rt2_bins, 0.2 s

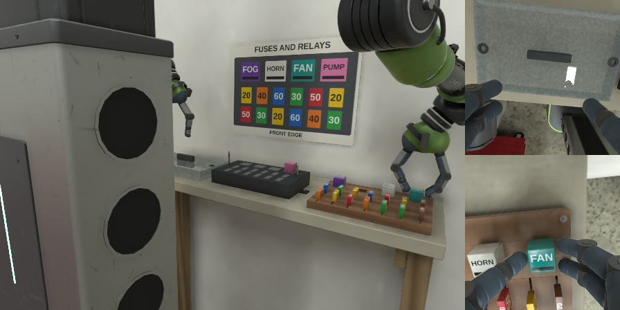R 503 -349 897, 0 0 -100, -2 -100 0, 29, tips 0 -24 145, 12 23 147, -12 23 146. L 405 311 986, 4 1 -100, -1 -100 -1, 80, tips 0 49 145, 12 -48 147, -12 -48 147. Base. Camera -296 -344 1118, 83 52 -22, 54 -84 1

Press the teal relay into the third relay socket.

0 127 128 128 128 128 128 214 128 130 128 128 125 128 128 126 128 128 128 128 128 128 128 92 128 128 128 128 128 128 128 128 128 128 128 128
